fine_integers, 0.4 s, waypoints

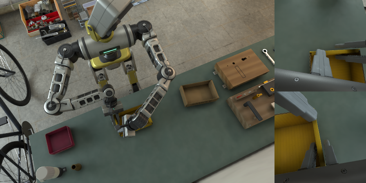R 446 -100 32, 64 -11 -76, 1 -99 14, 19. L 507 -89 67, -12 -54 -83, -97 24 -1, 0. Base. Camera 740 -30 1081, -38 10 -92, 33 94 -4
44622,-9985,3224,28257,820,10313,1872,50745,-8918,6705,16253,-20775,5075,0,0,0,0

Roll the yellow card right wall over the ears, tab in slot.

44721,-10038,3033,28375,780,10289,1856,50761,-8785,5211,16376,-20825,4831,0,0,3,-1
